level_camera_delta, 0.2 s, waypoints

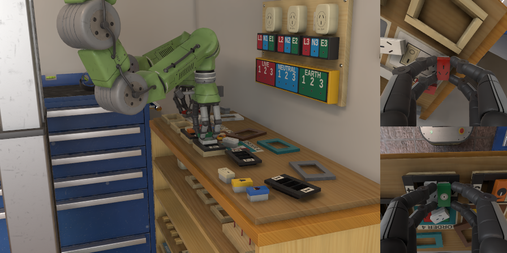R 40 327 1190, 1 100 1, -30 0 95, 22, tips 19 -18 146, 18 20 147, -18 20 146, -18 -19 146. L -18 348 1605, 0 100 0, -74 0 67, 17, tips 18 16 147, 18 -17 147, -18 -17 146, -18 16 147. Base. Camera 391, -1 25 97, 100 2 0

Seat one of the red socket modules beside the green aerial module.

R500501500500500500507t500495501i500501500m500501500r500499500 L500500500500500500485t500491497i500514495m500512496r500488496 B500500500
